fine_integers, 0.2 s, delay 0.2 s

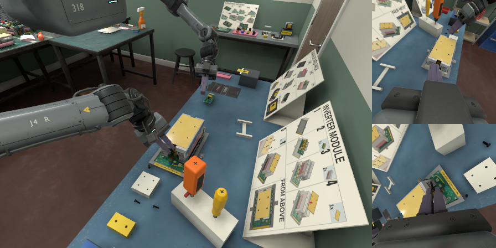R 369 -108 116, 43 25 -87, -41 -80 -43, 8. L 375 199 176, 22 -84 -50, -97 -26 0, 0. Base. Camera 579 -473 584, -29 70 -65, 91 41 4
36903,-10763,11572,-26289,7258,-5072,833,37520,19945,17594,18173,-13982,10485,0,0,0,0

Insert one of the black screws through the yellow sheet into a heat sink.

36156,-7181,14424,-20369,12883,-4529,703,37559,19941,17583,18175,-13981,10493,15,9,13,0
